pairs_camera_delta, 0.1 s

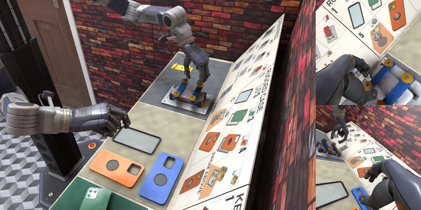R -116 66 680, 53 53 66, 80 -58 -18, 37, tips 15 20 125, 24 73 125, 6 73 125, -10 40 66, -21 39 59. L 142 -104 926, 3 75 66, -75 -42 51, 37, tips 15 -21 124, 23 -72 126, 6 -73 126, -10 -40 66, -22 -39 59. Base. Camera 635, -3 -75 -66

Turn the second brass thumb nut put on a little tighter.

R: position x=+0 y=+0 z=+0 rotation rx=+0.1 ry=+0.0 rz=+0.0 grip=-1 thumb thumb_x=+0 thumb_y=+0 thumb_z=+0 ring ring_x=+0 ring_y=+1 ring_z=+0 little little_x=+0 little_y=+0 little_z=+0 | L: position x=-19 y=+7 z=-9 rotation rx=-0.5 ry=-11.5 rz=-10.0 grip=+1 thumb thumb_x=+0 thumb_y=+0 thumb_z=+0 index index_x=+0 index_y=+0 index_z=-1 middle middle_x=+0 middle_y=+0 middle_z=+0 ring ring_x=+0 ring_y=+0 ring_z=+0 little little_x=+0 little_y=+0 little_z=-1
